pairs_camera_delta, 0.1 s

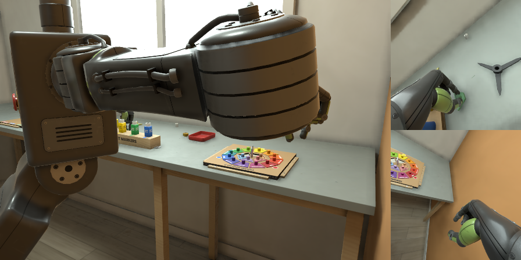R 212 8 608, 1 97 23, 87 -13 48, 13, tips 15 27 124, 15 67 125, 7 44 74, -10 40 66, -22 39 60. L -354 -9 1533, 1 97 23, -49 20 -85, 1, tips 15 -33 124, 16 -55 126, 7 -43 71, -10 -40 63, -21 -39 57. Base. Camera 372, 0 -97 -23

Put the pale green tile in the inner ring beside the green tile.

R: position x=+0 y=+0 z=+0 rotation rx=+0.1 ry=+0.0 rz=+0.0 grip=-1 thumb thumb_x=+0 thumb_y=+0 thumb_z=+0 index index_x=+0 index_y=+0 index_z=+0 middle middle_x=+0 middle_y=+0 middle_z=+0 ring ring_x=+0 ring_y=+0 ring_z=+0 little little_x=+0 little_y=+0 little_z=+0 | L: position x=+11 y=-26 z=-10 rotation rx=+0.2 ry=+0.4 rz=+0.5 grip=-1 thumb thumb_x=+1 thumb_y=-10 thumb_z=-3 index index_x=+1 index_y=+10 index_z=-3 middle middle_x=+0 middle_y=+0 middle_z=-2 ring ring_x=+0 ring_y=+0 ring_z=-2 little little_x=+0 little_y=+0 little_z=-1 | base forward=+0 left=+0 turn_left=+0.0
